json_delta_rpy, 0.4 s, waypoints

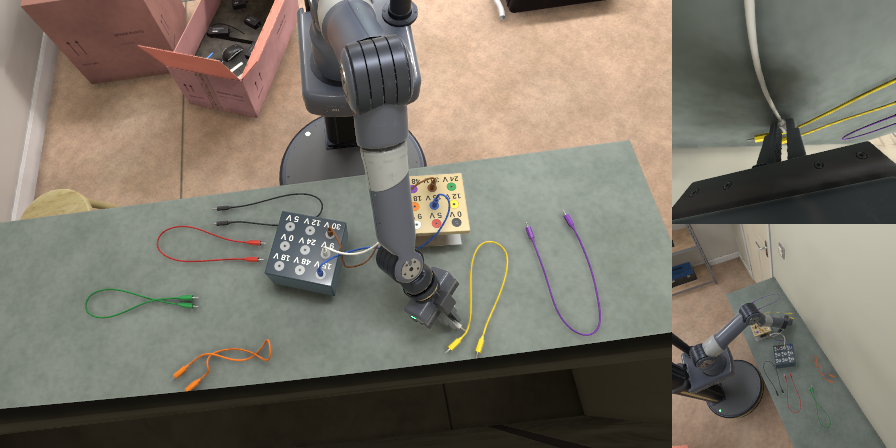R 687 165 16, 43 48 -76, -75 66 0, 10. Base. Camera 811 -22 968, -36 -4 -93, 9 99 -8

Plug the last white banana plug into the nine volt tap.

{"arm": {"position": {"x": -6.9, "y": -2.4, "z": 30.4}, "rotation": {"roll": 2.6, "pitch": 3.0, "yaw": 3.8}, "grip": 0.00}, "base": {"forward": 0.1, "left": 0.0, "turn_left": 0.0}}
